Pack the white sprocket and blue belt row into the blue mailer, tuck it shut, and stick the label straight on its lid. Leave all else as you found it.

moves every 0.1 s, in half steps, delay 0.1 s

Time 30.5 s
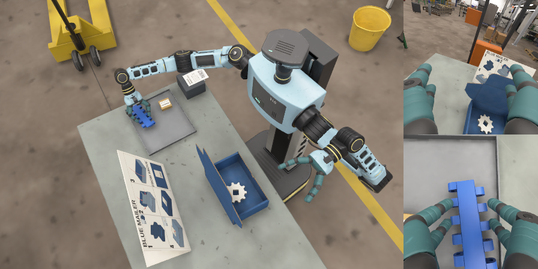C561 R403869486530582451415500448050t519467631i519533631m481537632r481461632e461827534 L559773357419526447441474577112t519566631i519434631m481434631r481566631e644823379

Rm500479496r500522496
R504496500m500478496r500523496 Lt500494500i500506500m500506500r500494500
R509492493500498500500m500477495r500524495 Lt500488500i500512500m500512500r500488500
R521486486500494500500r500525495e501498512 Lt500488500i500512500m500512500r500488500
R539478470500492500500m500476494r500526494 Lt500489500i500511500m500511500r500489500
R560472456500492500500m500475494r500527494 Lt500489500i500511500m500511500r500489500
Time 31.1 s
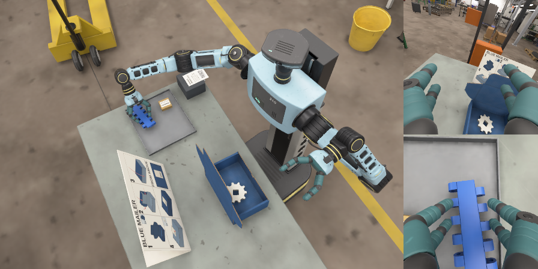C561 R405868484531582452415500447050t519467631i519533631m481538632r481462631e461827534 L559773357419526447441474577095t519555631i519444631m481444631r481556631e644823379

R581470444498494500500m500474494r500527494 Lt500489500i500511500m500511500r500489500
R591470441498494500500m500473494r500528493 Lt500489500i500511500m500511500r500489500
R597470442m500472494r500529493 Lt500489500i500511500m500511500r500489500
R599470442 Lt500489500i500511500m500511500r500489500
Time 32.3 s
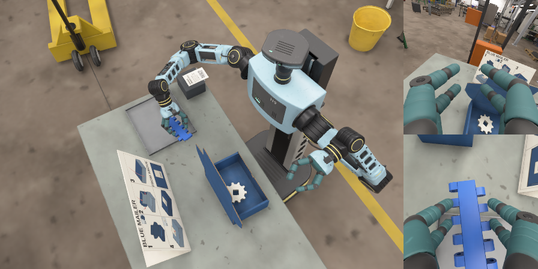C561 R456854456531583453416500445050t519467631i519533631m481538631r481463631e467829549 L559773357419526447441474577026t519520631i519479631m481479631r481521631e644823379

R604476450498508498500m500464490r500536489 Li500499500m500499500r500501500
R601478446498510498500r500537489 Lt500501500
R601480440498512498500m500463489
R596482434498512498500m500462488r500538488
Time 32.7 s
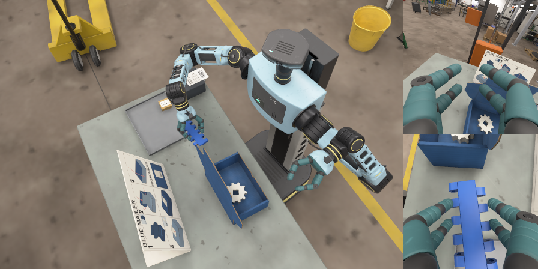C561 R474850446528582451413500450050t519467631i519533631m481538631r481463631e466832543 L559773357419526447441474577027t519522631i519478631m481478631r481522631e644823379

R591484429498514498500m500461488r500539488
R585488421500514498500
R578492414500514500500m500460487r500540487
R571494409498514500500m500459487
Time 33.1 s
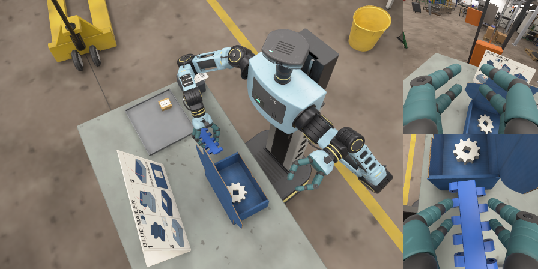C561 R488848435525582449410500457050t519467631i519533631m481538631r481463631e463836531 L559773357419526447441474577028t519522631i519478631m481478631r481522631e644823379

R567496405498516500500r500541486
R561498404498516500500m500458486
R557498400498516500500m500457486r500542486
R550500397498516500500r500543486
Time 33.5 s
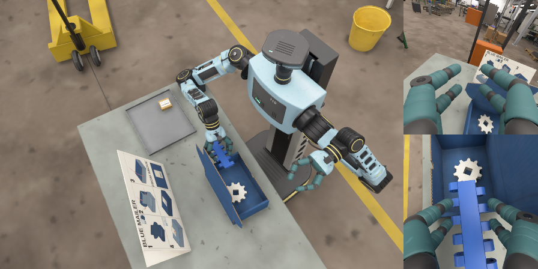C561 R501848418520582447406501465050t519467631i519533631m481537631r481463631e464838510 L559773356419526447441474577028t519522631i519478631m481478631r481522631e644823379

R548502395498516500500
R544502397496516500500
R541502406496514502500
R534502416496512502500e535480426
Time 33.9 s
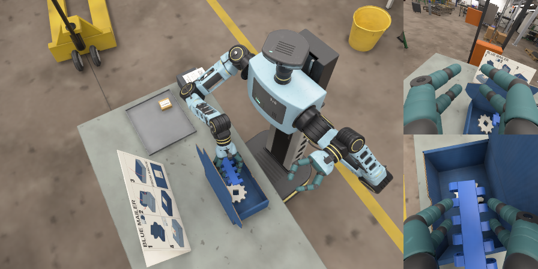C561 R510849399515583446403501474050t519467631i519533631m481537631r481463631e470837490 L559773356419526447441474577028t519522631i519478631m481478631r481522631e644823379

R528502433498510500500
R519500450498508500500
R511498471498506500500
hold
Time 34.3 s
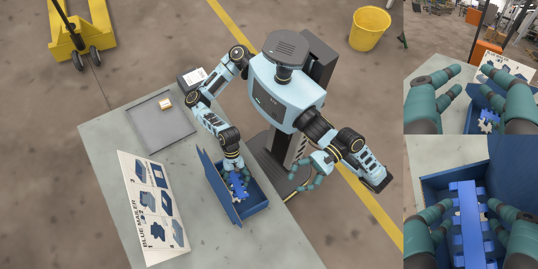C561 R515849385511582444402500481050t519467631i519533631m481537631r481463631e476833477 L559773356419526447441474577028t519522631i519478631m481478631r481522631e644823379

hold
hold
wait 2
L502498504
R498498504 L503496506
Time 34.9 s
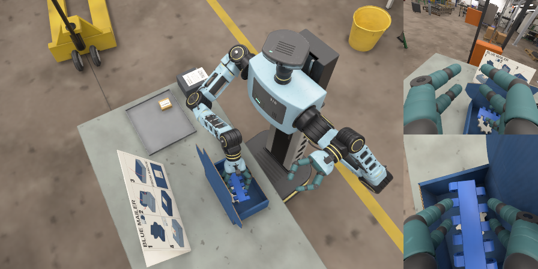C561 R516849384510582444402500482050t519467631i519533631m481537631r481463631e477833477 L559773356419526447441474577028t519522631i519478631m481478631r481522631e644823379

hold
L501498506
R500498502
hold
hold
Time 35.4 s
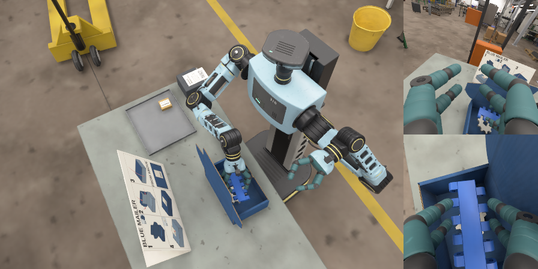C561 R515849384510582444402500482050t519467631i519533631m481537631r481463631e477833477 L559773357419526447441474577028t519522631i519478631m481478631r481522631e644823379

hold
R500514504
R500530504
R500554504
R500566504
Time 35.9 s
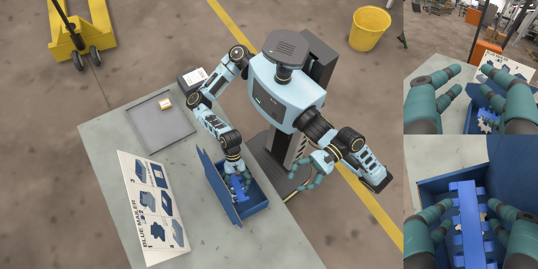C561 R515853384510582444402500482050t519467631i519533631m481537631r481463631e477836479 L560773357419526447441474577028t519522631i519478631m481478631r481522631e644823379

R498574504
R498568504
R500552504
R500536504
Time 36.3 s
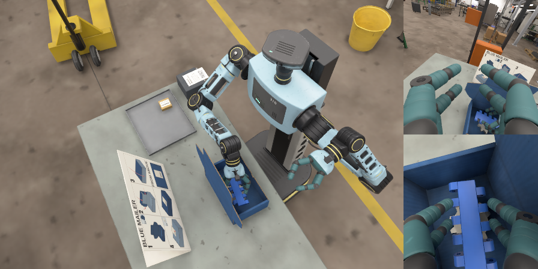C561 R515866384510582444402500482050t519467631i519533631m481537631r481463631e478842482 L559773357419526447441474577028t519522631i519478631m481478631r481522631e644823379

R500524504
R500516502t500493500i500508500m500463489r500537489
R500508502t500487501i500513501m500468493r500532493
Rt500489500i500512500m500470493r500530493
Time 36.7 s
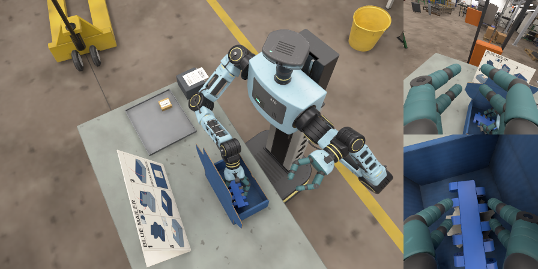C561 R515870384510582444402500482053t519465631i519534631m481537631r481463631e479843483 L559773357419526447441474577028t519522631i519478631m481478631r481522631e644823379

Rm500471494r500529494
Rm500472495r500527495
Rm500474495r500526495
Rm500475496r500525496
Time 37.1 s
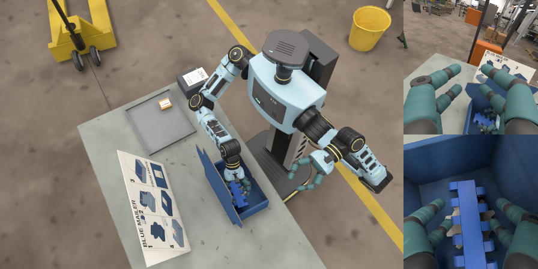C561 R515870384510582444402500482076t519454631i519546631m481538631r481461631e479843483 L559773357419526447441474577028t519522631i519478631m481478631r481522631e644823379

Rm500477496r500523496
Rm500478497r500522497
Rm500480497r500520497
Rm500481497r500519497
Rm500483498r500517498
Rm500484498r500516498
Rm500486498r500514498
Rm500487499r500513499
Rm500489499r500511499
Rm500490499r500510499
Rm500491499r500509499
Rm500493499r500507499
Rm500494500r500506500
Rm500496500r500504500
Rm500497500r500503500
Rm500498500r500502500
Rm500499500r500501500
Rm500501500r500499500
Rm500502500r500498500
Rm500503500r500498500
Rm500504500r500496500
Rm500504499r500495499
Rm500504499
Rr500497500
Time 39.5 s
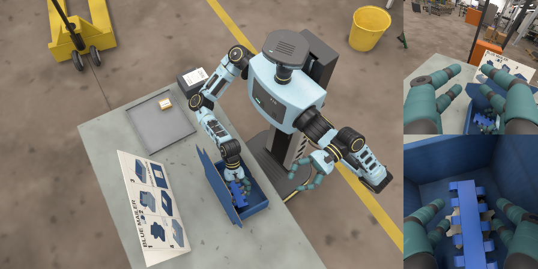C561 R515870384510582444402500482076t519454631i519546631m481543631r481457631e479843483 L559773357419526447441474577028t519522631i519478631m481478631r481522631e644823379

hold
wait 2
R500480502
R501458506498498500500t500507500i500493500m500493500r500506500e489480495
R498430522492496499500t500513500i500487500m500487500r500512500
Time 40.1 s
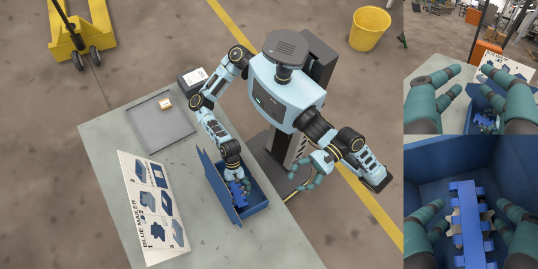C561 R515870384510582444402500482076t519454631i519546631m481546631r481454631e479843483 L559773357419526447441474577028t519522631i519478631m481478631r481522631e644823379

R494412543488492497500t500512500i500487500m500487500 L500498504
R486404566482488496500t500512500i500488500m500487500r500512500
R482406580477484494500t500512500i500488500m500488500r500512500
R483424572480486496500t500510500i500489500m500489500r500512500
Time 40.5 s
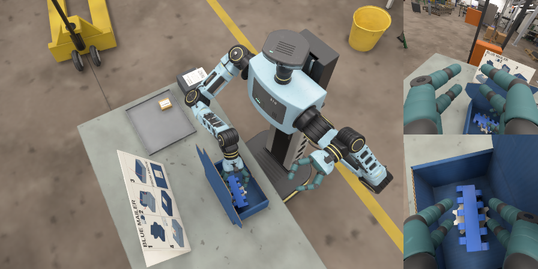C561 R514853392515577437403500477046t519470631i519531631m481531631r481467631e471840491 L559773357419526447441474577028t519522631i519478631m481478631r481522631e644823379

R489446555486488497500t500505500i500495500m500495500r500505500
R497470530t500503500i500496500m500496500r500506500
Rt500503499i500495499m500496499r500506498
R500496504t500501500i500498500m500498500r500503500
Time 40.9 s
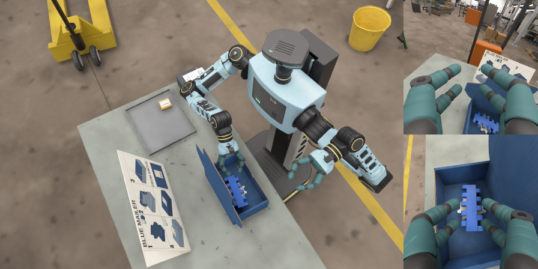C561 R512844400520571432404499471030t519478631i519524631m481524631r481476631e468840497 L559773357419526447441474577028t519522631i519478631m481478631r481522631e644823379

Rt500504499i500494499m500495499r500506498
R500498502500500498500t500499501i500501501m500500501r500500501
hold
Rr500498501
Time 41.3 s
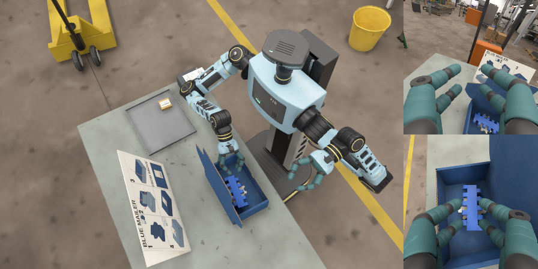C561 R512844400521571433404500470024t519480630i519520631m481520630r481480630e468840497 L559773357419526447441474577028t519522631i519478631m481478631r481522631e644823379

R500500504t500499500i500501500 B495505497
B488514493
B480523488
B472531484
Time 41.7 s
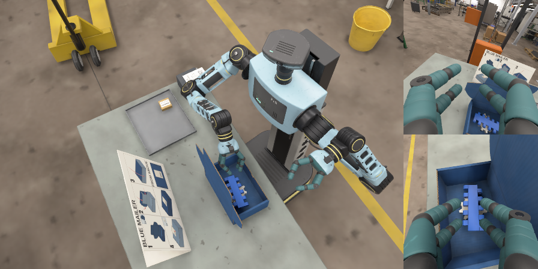C561 R515844401520570432404501472028t519478631i519522631m481522631r481478631e476840498 L561773357419526448442475578028t519522631i519478631m481478631r481522631e649823376

B465539481
B461544478
B459547476
B459548476
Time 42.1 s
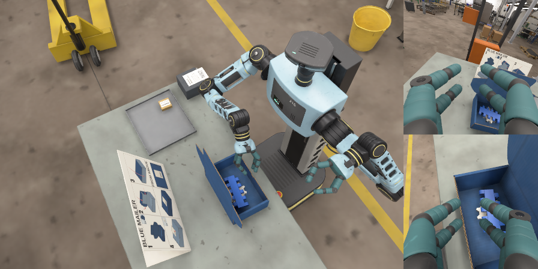C561 R531844400517571431403500477028t519478631i519522631m481522631r481478631e494840499 L576773353416525452446474580028t519522631i519478631m481478631r481522631e661823369

B460547477
B463543479
B467538481
B473530484
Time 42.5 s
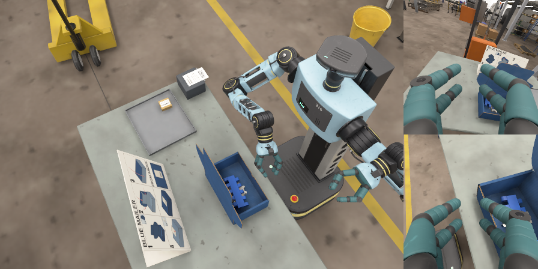C561 R553844396511571430401500484028t519478631i519522631m481522631r481478631e526840498 L595773346413525459453474584028t519522631i519478631m481478631r481522631e682823354

B481521489
B489512494
R494500503
hold
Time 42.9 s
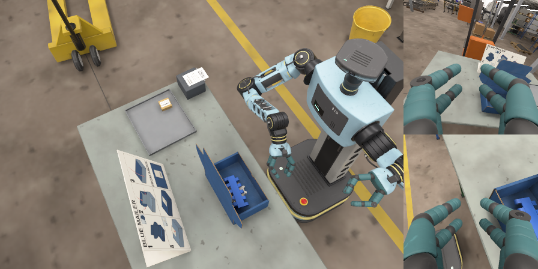C561 R562844394509571430401500487028t519478631i519522631m481522631r481478631e535840498 L601773343411525461455474586028t519522631i519478631m481478631r481522631e688823350

hold
hold
hold
hold
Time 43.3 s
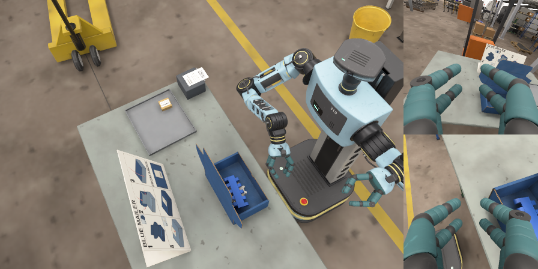C561 R560844394509571430401500487028t519478631i519522631m481522631r481478631e535840497 L600773343411526461455474586028t519522631i519478631m481478631r481522631e688823350

hold
hold
R496494502500500502500 L486504501517504506500
R492490503 L472512499537510512500
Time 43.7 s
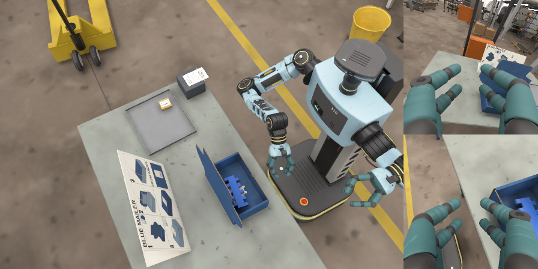C561 R561844394509571430401500487028t519478631i519522631m481522631r481478631e535840497 L600773343411526461455474586028t519522631i519478631m481478631r481522631e688823350

R486484501502498504500 L449522495566516520500
R478480502504498504500 L435530494589520523500
R470472503507498507500 L425534495607522526500
R462464504507498509500 L423538495615520527500e507510507
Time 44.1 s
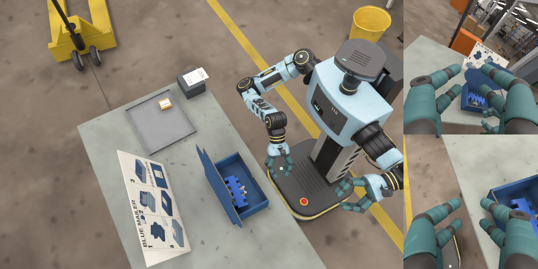C561 R558842394508572431401498486028t519478631i519522631m481522631r481478631e534838497 L592777342406527478466442574028t519522631i519478631m481478631r481522631e688824351

R458460502507498511500 L425538497619518526500
R456456502507496511500 L427540497621516524500
R456454502509496511500 L432538499623516522500
R454454503509496511500 L432538501622516518500
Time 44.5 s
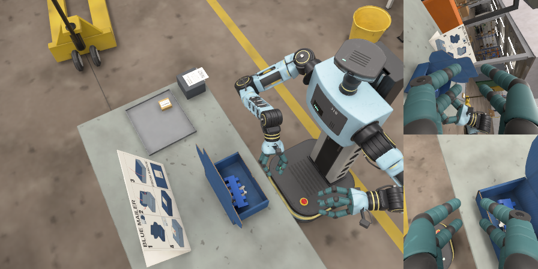C561 R551835394505575434401493485028t519478631i519522631m481522631r481478631e531832494 L578784342401515506486403518028t519522631i519478631m481478631r481522631e688826351

R454454503509498511500 L436538502622514516500e491504495
R454454503507498513500 L438538504624514514500
R456454502507496513500 L440538506624512512500
R456452502507496513500 L440538508624512512500
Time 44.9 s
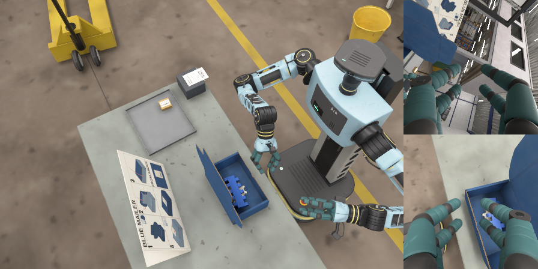C561 R542827394501579439403487482028t519478631i519522631m481522631r481478631e530824491 L566790342402493520495416446028t519522631i519478631m481478631r481522631e686827350

R456452502509496513500 L443538512624512510500
R456454502509498513500 L445538513623514508500
R456454500507498513500 L445538517623514504500
R458454502507496513500 L446538519623514502500
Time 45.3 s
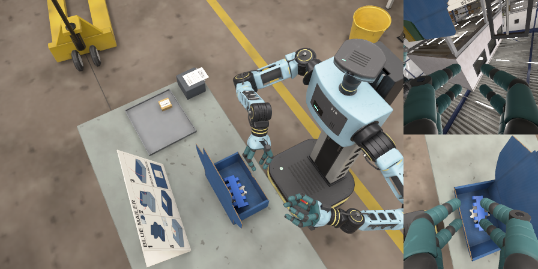C561 R533818394495583444405480478028t519478631i519522631m481522631r481478631e529814488 L554797343405470512492486401028t519522631i519478631m481478631r481522631e677837349

R456454502507496513500 L448538523625514500500
R456454502508496515500 L448540525624514498500
R454454501508496515500 L451544529624512496500
R454456501508496515500 L451550531624510492500
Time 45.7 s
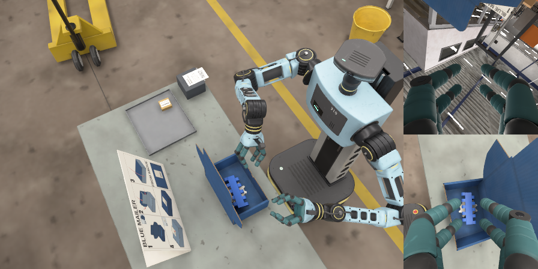C561 R525810394490585448407473474028t519478631i519522631m481522631r481478631e530806485 L544804345406466494484559421028t519522631i519478631m481478631r481522631e667850353

R454458501508496515500 L453554535623508488500
R452460503508498515500 L456560539623508486500
R450460503508496515500 L460564544623504482500
R450462501508496515500 L462568546620500478500
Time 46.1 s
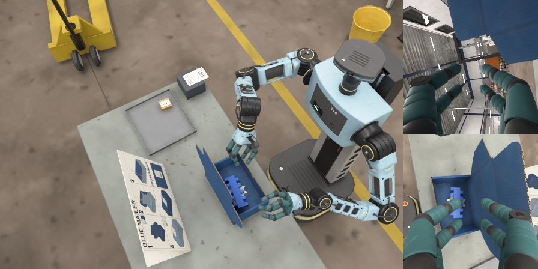C561 R515803393484586452411467470028t519478631i519522631m481522631r481478631e532798481 L536815350404483478486598486028t519522631i519478631m481478631r481522631e654863364

R448464501508496515500 L468572547620492474500
R446468501508496515500 L477578549618486470500e407538594
R444470501508496517500 L487580550615476467500e407526598
R444474501506496518500 L497580549613468463500e407512596
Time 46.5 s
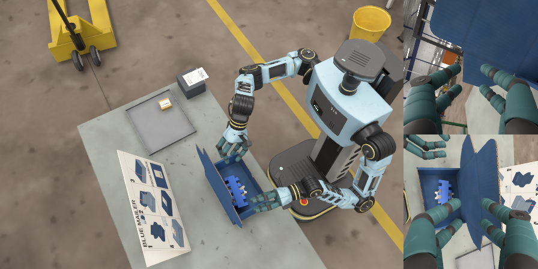C561 R505797393478587456415461465028t519478631i519522631m481522631r481478631e535791478 L530830358405517472499582557028t519522631i519478631m481478631r481522631e637871381

R446476501506498516500 L508578543609456461500e405502594
R446480501505498514500 L520574538602446458500
R454484501503498514500 L531566531592436455500
R464488502503498512500 L541554526580430454500e421470552
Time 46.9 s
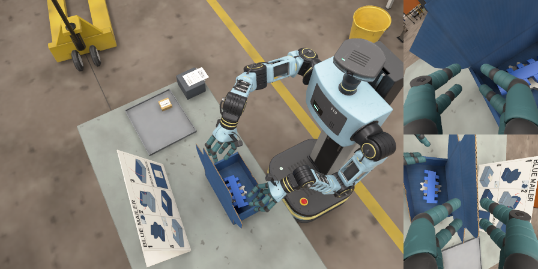C561 R495793393471587459419455462028t519478631i519522631m481522631r481478631e539785474 L532845365422556474489530595028t519522631i519478631m481478631r481522631e621871397

R474492503 L540538518560436460500e439472518
R482494502501500506500 L533522509539448470500e458478502
R492496501 L522510502520468482500
hold
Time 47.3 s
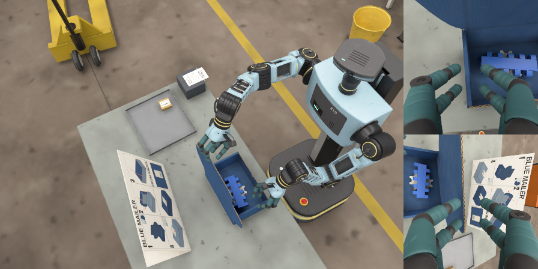C561 R490792393468586460421452461028t519478631i519522631m481522631r481478631e541783472 L538852368444579474460502592028t519522631i519478631m481478631r481522631e614867400

L504500500
hold
R502500502
hold
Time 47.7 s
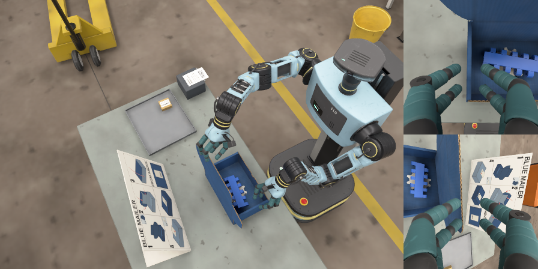C561 R490791393467585460422452461028t519478631i519522631m481522631r481478631e541783472 L539852368449582474454500589028t519522631i519478631m481478631r481522631e613866400

hold
R504500502 L502500500
L502500498
R504500502
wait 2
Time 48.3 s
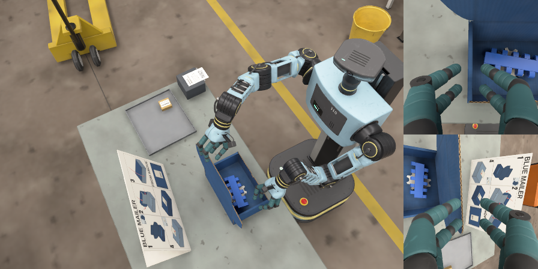C561 R490791392467585460422451461028t519478631i519522631m481522631r481478631e541783472 L539853368449582474455500589028t519522631i519478631m481478631r481522631e613866400

R504514502t500501500i500499500m500499500r500501500 L494514497
R506528501t500505499i500493498m500493498r500507498 L485530491
R504540502t500503500i500497500m500497500r500503500 L475544486
R502544502t500504499i500493498m500493498r500507498 L470550485t500495500i500504500m500504500r500496500
R502540502t500504501i500497501m500497501r500503501 L472550485
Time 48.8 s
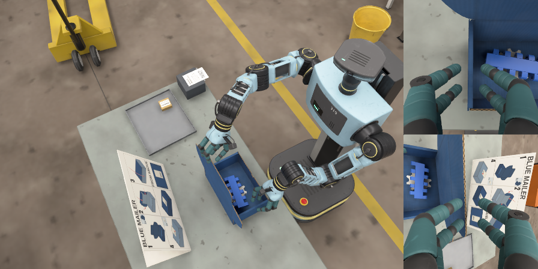C561 R490795392467585460422451461021t519481631i519518630m481518631r481482630e538787474 L537857366449582474455500589028t519522631i519478631m481478631r481522631e614867400

R504532502i500497501m500496501r500504501 L477542488t500495500i500504500m500504500r500496500
R504518502t500504500i500497501m500497501r500503501 L485526493t500495500i500504500m500504500r500496500
Rt500506500i500496500m500495500r500505500 Lt500495500i500504500m500504500r500496500
Rt500506500i500495500m500494500r500505500 Lt500495500i500504500m500504500r500496500
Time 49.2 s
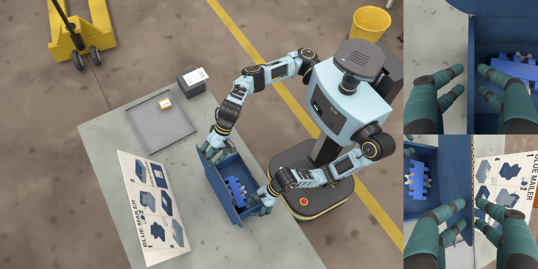C561 R490802392467585460422451461014t519485631i519515631m481514631r481486631e536791476 L532865364449582474455500589017t519516631i519482631m481482631r481518631e615868400

Rt500505500i500495500m500495500r500505500 Lt500495500i500504500m500504500r500496500
Rt500506500i500499500m500495500r500501500 Lt500495500i500504500m500504500r500496500
Rt500505500i500500499m500495500 Lt500500499i500504500m500504500r500496500
R504500504498500504500t500504498i500491496m500493497r500509496 Lt500501499i500504500m500504500r500496500
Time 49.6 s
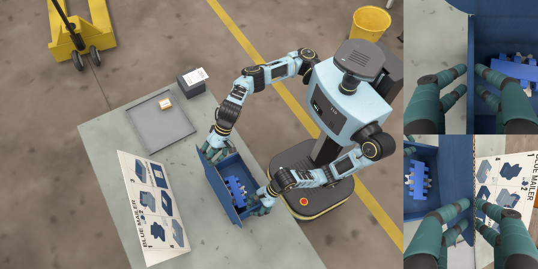C561 R490802392467585460422452461004t519493632i519512632m481508631r481488632e536791476 L532865364449582474455500589007t519511632i519487631m481487631r481512631e615868400

R511502505497500508500t500508495i500482492m500485492r500518492 L502500500t500498499i500501500m500501500r500499500
R517502510493500515500t500513492i500475488m500478487r500524488e478522538 Lt500491498i500508497m500508497r500492497
R525504514488500521500i500477488m500480488e471530551 Lt500486495i500515493m500515493r500483492
R530510517485500530500e468538563 Lt500483492i500521489m500521489r500478488
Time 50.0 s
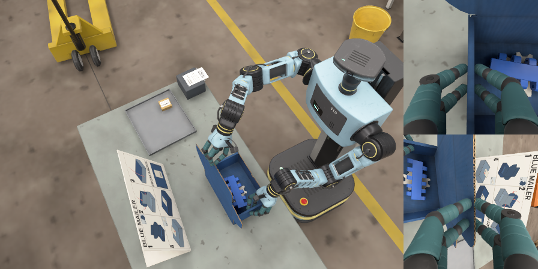C561 R492802393463583458424447462000t519495630i519510631m481506631r481491631e533794479 L532865364449582474455500589006t519511631i519489631m481489631r481512631e615868400

R536514521481498536500t500511494e469544571 Lr500480489
R538522520480498542500
R538532520478498546500m500480488 Lt500485493r500481490
R536542519477500551500
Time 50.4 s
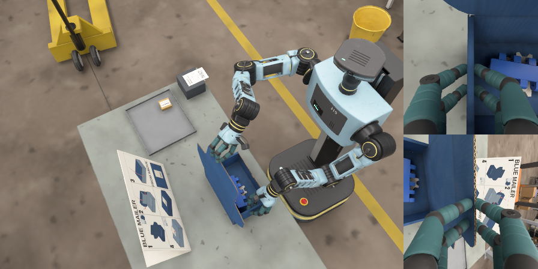C561 R497803396447568450437429469000t519496629i519510631m481506631r481491631e528801491 L532865364449582474455500589004t519510631i519490631m481490630r481510630e616868400

R532550517475500553500
R528558515475500553500t500508496m500477486r500518490
R521562512475498553500
R517562508475500553500i500477488m500478487r500516491e504562538
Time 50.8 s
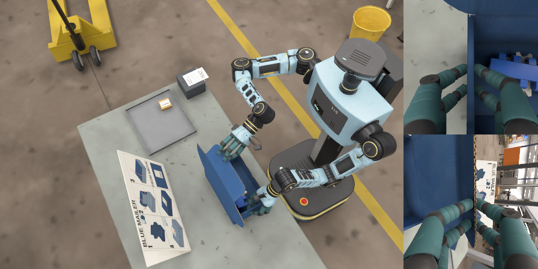C561 R504811399428535440468407484000t519496629i519509630m481508631r481494630e526813504 L532865364449582474455500589004t519510631i519490630m481490630r481510630e615868400

R511562507475500553500e509562525
R506562503475500551500i500480489e510558519
R500562500476500547500
R496558498480500540500t500512494i500482490
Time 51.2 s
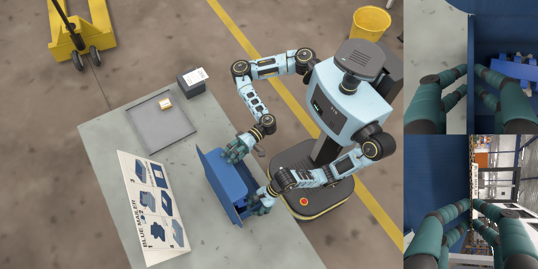C561 R505820400422501437499400500000t519494630i519507630m481507630r481494630e527824508 L532865364449582474455500589004t519510631i519490631m481490630r481510630e615868400

R494550499483500534500t500509496i500487494m500484492r500513494
R498526500492500517500t500504498i500496498m500494497r500504498
R502500502500500496500t500499500i500502500m500501500r500499500
R504476504508500479500t500498500i500504500m500502500r500496500
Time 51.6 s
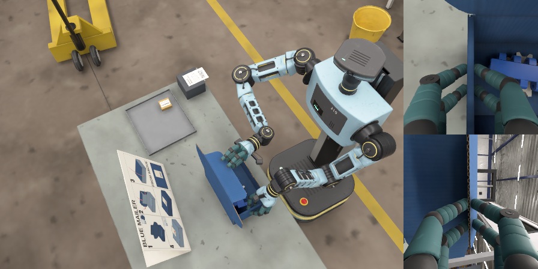C561 R504826399424482438516402508000t519492630i519507630m481508630r481494630e529829507 L532865364449582474455500589004t519510631i519490630m481490630r481510630e615868400

R506460503515500468500t500496500i500505500m500504500r500495500 Lt500489496i500516493m500515493r500485493
R506452503519500464500t500489500i500511501m500510500r500489501 Lt500496499i500505498m500505498r500495498
R506450501520500462500i500512501m500511500r500490501e487446491 Lt500501500i500499500m500499500r500501500
R504452500520500460500i500511500m500509499e489444487 Lt500503500i500497500m500497500r500503500
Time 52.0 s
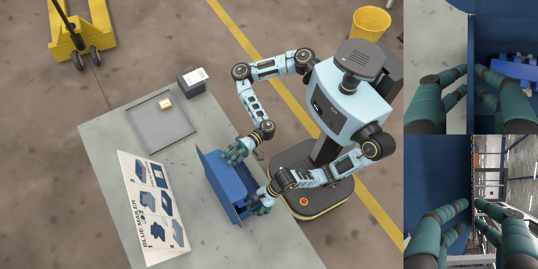C561 R505821400422499437500400501011t519487630i519514630m481515631r481488630e527824508 L532865364449582474455500589005t519510631i519489631m481489631r481510630e615868400

R502454500518500460500i500508500m500503500r500496500e491446487 Lt500505500i500495500m500495500r500505500
R502462500515500468500t500499501i500503500m500499500 Lt500512499i500489500m500489500r500511500
R504470502512500477500i500497500 L502496502t500510499i500491500m500491500
R513474507507500485500i500495500r500499500 L511484505t500506500i500494500m500494500r500506500
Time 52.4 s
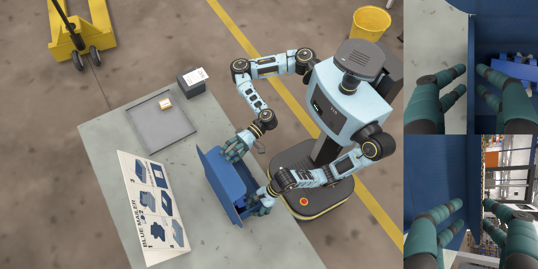C561 R505814400425524439478403489029t519480631i519525631m481522631r481481631e526815506 L532865363449582474455500589017t519516631i519484631m481484631r481516631e615868400

R523474512505498489500t500498500i500497500m500501500r500497500 L521468510i500498500
R534472517503498492500 L534450517
R532470523503500486500r500498500 L540438520500502500500
R510476541497498474500 L533444513504514504500
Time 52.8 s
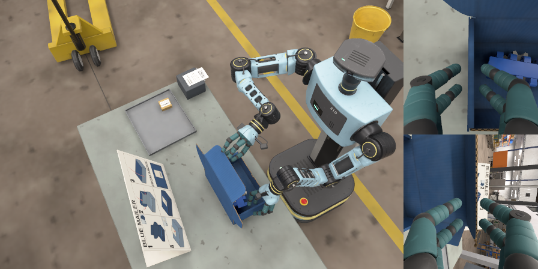C561 R508810402428533439470406485027t519479631i519522631m481521631r481479631e525812505 L535860365449582474455500589028t519523631i519478631m481478631r481522631e615868400

R480486560494496460500 L520456500509528511500
R450498579491494449500 L502460478514546517500e485490469
R430508587490494441500 L490454457514558523500e473480450
R419516580492492438500 L479440434513564527500e459462430
